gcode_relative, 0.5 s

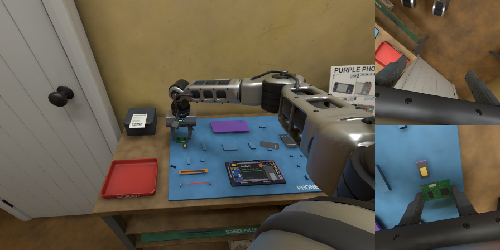R 513 -303 22, 0 0 -100, 52 85 0, 52. L 300 150 306, 0 0 -100, 0 100 0, 110. Base. Head -35 39. Camera 109 -49 477, 63 -44 -64, -57 -82 0

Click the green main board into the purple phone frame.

T1 G91 G1 X17.1 Y27.7 Z0.0 A0.0 B0.0 C0.0 S52.9
